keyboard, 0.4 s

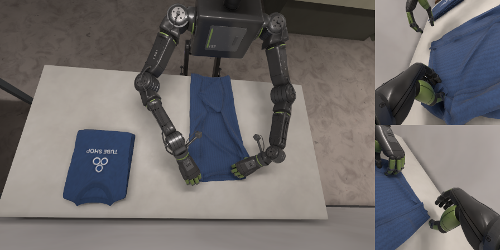R 108 846 38, 12 98 -18, 52 -21 -83, 44, tips 15 18 124, 21 76 125, 4 76 125, -13 77 122, -27 79 109. L 353 921 79, -3 100 -1, 90 3 43, 26, tips 15 -25 125, 21 -65 126, 4 -67 126, -12 -68 122, -27 -70 109. Base. Camera 1740, 9 95 31, 100 -10 0

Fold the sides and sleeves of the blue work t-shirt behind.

L> x17 thumb 0 -6 0 index 0 8 0 middle 0 7 0 ring 0 6 0 little 0 6 0
